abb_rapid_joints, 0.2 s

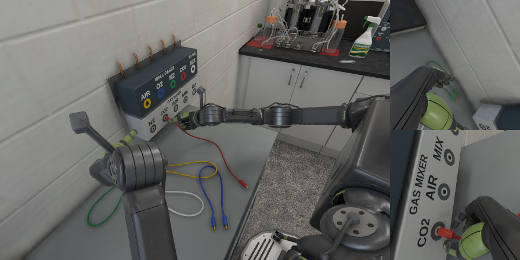R joints 62 2 -59 73 7 -74 168, 691 42 149, 78 56 -28, 33 -75 -57, 13, tips 15 27 125, 15 66 125, 6 44 75, -10 40 69, -21 39 60. L joints 59 70 -24 111 -111 82 -49, 533 360 342, 69 -62 -37, -37 -74 56, 96, tips 15 12 123, 21 -106 124, 4 -106 125, -13 -107 122, -28 -104 102. Torso joints 418. Base. Camera 158 482 694, 51 -55 -66, -76 -65 -4
T_ROB_R: MoveAbsJ [61.8,2.5,-59.2,72.5,6.7,-73.9,168.0], vmax, fine, tool0;
T_ROB_R: g_MoveTo 13.1;
T_ROB_R: Set_thumb [15.1,26.8,124.6];
T_ROB_R: Set_index [14.9,65.8,125.0];
T_ROB_R: Set_middle [6.4,43.8,74.8];
T_ROB_R: Set_ring [-9.9,39.8,69.0];
T_ROB_R: Set_little [-21.5,39.0,60.0];
T_ROB_L: MoveAbsJ [58.7,70.3,-23.6,110.6,-111.2,81.9,-48.8], vmax, fine, tool0;
T_ROB_L: g_MoveTo 96.0;
T_ROB_L: Set_thumb [15.0,12.0,123.1];
T_ROB_L: Set_index [21.1,-105.7,124.2];
T_ROB_L: Set_middle [4.0,-106.2,125.3];
T_ROB_L: Set_ring [-12.6,-106.9,121.5];
T_ROB_L: Set_little [-28.1,-104.4,102.2];
Set_torso [418.5];
Set_base [0.0,0.0,0.0];

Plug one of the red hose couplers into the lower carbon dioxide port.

T_ROB_R: MoveAbsJ [61.3,3.3,-59.0,74.1,6.9,-73.9,167.9], vmax, fine, tool0;
T_ROB_R: g_MoveTo 12.3;
T_ROB_R: Set_thumb [15.0,26.8,124.4];
T_ROB_R: Set_index [14.8,66.1,124.9];
T_ROB_R: Set_middle [6.3,43.8,75.4];
T_ROB_R: Set_ring [-10.0,40.0,69.6];
T_ROB_R: Set_little [-21.3,39.1,60.0];
Set_base [0.2,0.1,0.0];
